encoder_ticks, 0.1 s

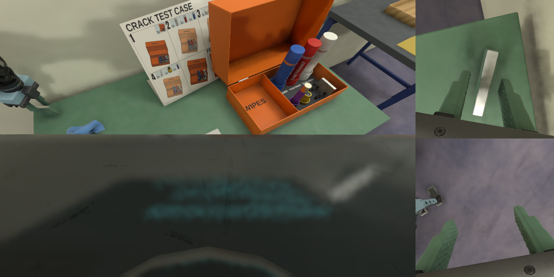R joints 104 143 -78 109 95 -98 -17, 28 -671 225, 0 -1 -100, -29 -96 1, 71. L joints 98 64 -100 49 -94 71 -100, 478 694 45, -2 22 -98, 100 3 -1, 37. Torso joints 474. Base. Head 0 66. Camera 126 0 521, 41 0 -91, 0 -100 0
3235,3673,1158,3286,3129,932,1859,71,3164,2779,905,2609,984,2857,908,37,474,0,0,2048,2049,2800

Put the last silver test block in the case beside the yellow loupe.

3235,3673,1158,3286,3129,932,1859,71,3151,2773,906,2598,987,2844,906,34,475,0,0,2048,2051,2798
